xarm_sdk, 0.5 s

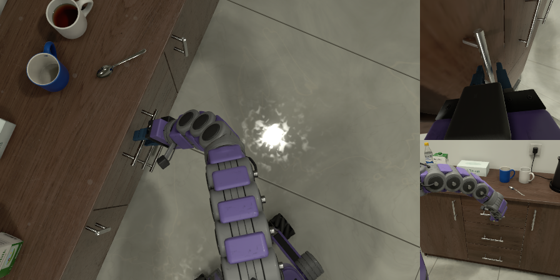R 719 7 79, 41 57 -71, -65 -37 -67, 30. Base. Camera 490 -47 1592, 7 -6 -100, -61 -79 0
arm.set_servo_cartesian([719.2, 7.2, 79.2, -136.7, 12.8, -48.6])
arm.set_gripper_position(268)
base.move(0.0, 0.0, 0.0)

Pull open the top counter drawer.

arm.set_servo_cartesian([720.5, 7.4, 80.0, -136.4, 13.0, -48.5])
arm.set_gripper_position(17)
